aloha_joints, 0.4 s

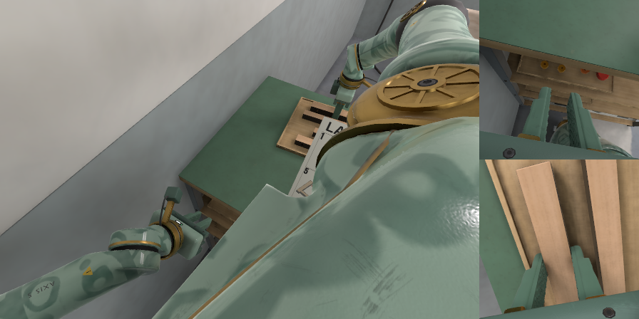R joints 64 84 -121 48 -58 55 100, 200 -749 28, -1 -2 -100, -21 98 -1, 27. L joints 67 5 -111 100 47 -44 -134, 287 -166 59, 7 -65 -75, -99 -11 1, 20. Torso joints 427. Base. Head -52 54. Camera 84 -57 604, 36 -45 -81, -78 -62 0
[1.166, 0.085, -1.932, 1.750, 0.822, -0.759, -2.335, 0.18, 1.119, 1.460, -2.112, 0.831, -1.017, 0.956, 1.739, 0.25, 0.427, 0.000, 0.000, 0.000, -0.899, 0.950]

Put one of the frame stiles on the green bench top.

[1.167, 0.085, -1.933, 1.749, 0.822, -0.758, -2.336, 0.18, 1.261, 1.581, -2.039, 0.988, -1.315, 1.048, 1.814, 0.01, 0.427, 0.000, 0.000, 0.000, -0.899, 0.950]
